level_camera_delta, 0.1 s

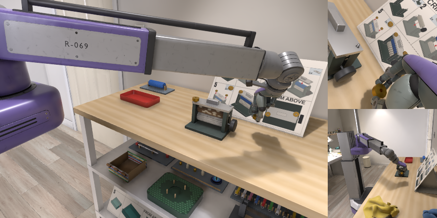R 337 327 680, -2 100 -1, 19 1 98, 20, tips 16 29 122, 24 64 123, 7 65 123, -8 29 64, -17 31 56. Base. Camera 421, 0 41 91, 100 -1 0

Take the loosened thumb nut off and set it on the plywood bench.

R529538477500554498485t502514495i498491498m500495498r500500499l500500501 B500500500
